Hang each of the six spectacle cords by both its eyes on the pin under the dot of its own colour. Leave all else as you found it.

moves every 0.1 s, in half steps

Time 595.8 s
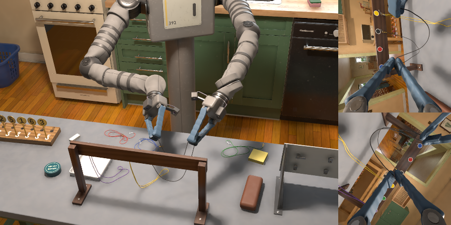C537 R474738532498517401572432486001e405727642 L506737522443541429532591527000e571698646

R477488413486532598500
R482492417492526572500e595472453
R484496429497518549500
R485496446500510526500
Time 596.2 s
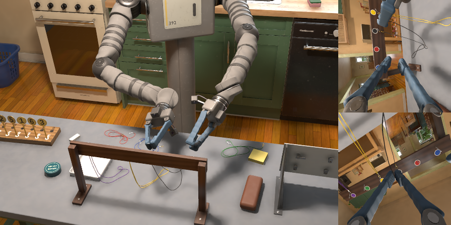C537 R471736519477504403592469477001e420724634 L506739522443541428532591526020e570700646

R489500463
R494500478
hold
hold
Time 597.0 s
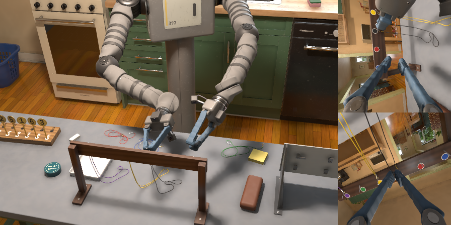C537 R469736514475504403593474475001e424722632 L506739522444541428532591526020e570700646

R507500499
R512498496
R515498495
R514498493
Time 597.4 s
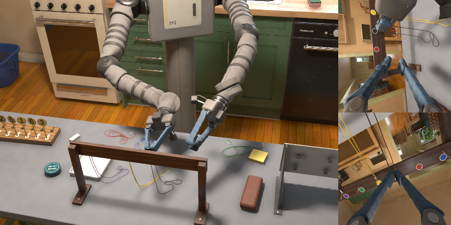C537 R470736514475504403593474475001e425722632 L506739522444541428532591526020e570700646

R512500492
R507502492
R503504493
R499504491
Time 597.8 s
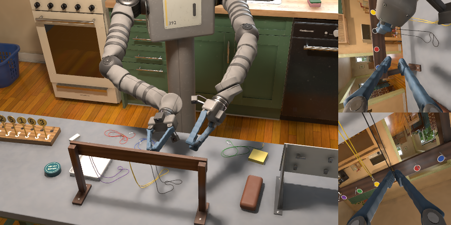C537 R472736512475504403593474475001e428721631 L506739522444541428532591526020e570700646

R497506490
R497506490
R497508490
R496508488
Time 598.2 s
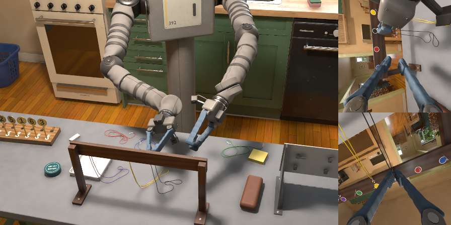C537 R472737511475504403593474475001e429721631 L506739522444541428532591526020e570700646

R496510488
R498508488
R497508490
hold
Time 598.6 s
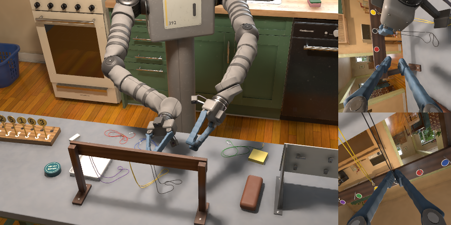C537 R471738509475504403593474475001e430721631 L506739522444541428532591526020e570700646

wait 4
R500500500500500500510
R500500500500500500507
hold
hold
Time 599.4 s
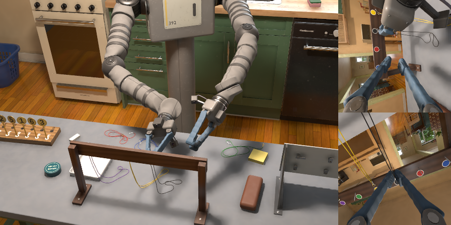C537 R471739508475504403593474475007e430721631 L506739522444541428532591526020e570700646

hold
hold
hold
R503502503
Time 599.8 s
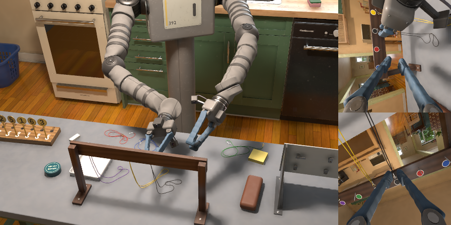C537 R471739508475504403593474475013e430721631 L506739522444541428532591526020e570700646

R505504509
R508508518
R508508529
R506500544
